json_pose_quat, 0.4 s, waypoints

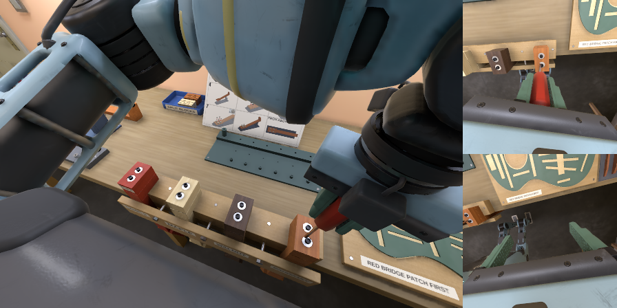R 291 -365 303, 0 0 -100, 0 -100 0, 110. L 320 -71 218, 0 1 -100, -29 -96 -1, 26. Base. Head 20 48. Camera 188 27 449, 63 23 -74, 34 -94 0
{"right": {"position": [0.291, -0.365, 0.303], "rotation": [0.000, 1.000, 0.000, 0.001], "gripper": 0.110}, "left": {"position": [0.320, -0.071, 0.218], "rotation": [0.006, -0.989, 0.149, 0.000], "gripper": 0.026}, "base": [0.000, 0.000, 0.000], "head": [0.350, 0.839]}

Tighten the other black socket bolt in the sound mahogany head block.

{"right": {"position": [0.291, -0.365, 0.302]}, "left": {"position": [0.321, -0.073, 0.218], "rotation": [0.004, -0.973, -0.229, 0.000], "gripper": 0.000}, "head": [0.349, 0.839]}
